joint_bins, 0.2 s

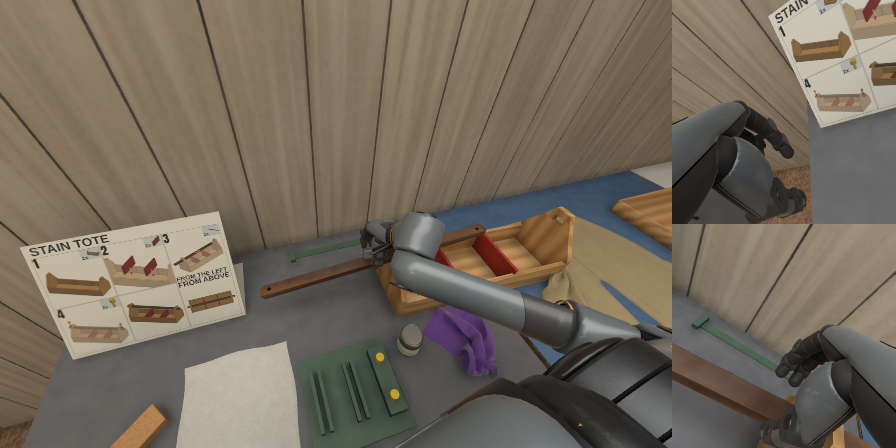R joints -11 60 -16 133 17 -65 61, 485 -303 194, 10 5 -99, 97 -21 9, 48, tips 17 14 124, 26 79 125, 6 79 125, -13 40 66. L joints -27 59 13 130 37 -65 41, 443 445 217, 0 -1 -100, -96 -28 0, 21, tips 17 -21 124, 26 -72 125, 6 -44 75, -13 -40 67. Torso joints 762. Base. Head -25 44. Camera 125 -35 721, 65 -30 -69, -42 -91 0

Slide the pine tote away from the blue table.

125 136 149 139 148 118 124 128 128 128 128 128 128 128 128 128 128 128 128 128 128 128 128 128 128 128 128 53 128 128 128 128 128 128 128 128 128 128 128 128 128 128 128 128 128 128
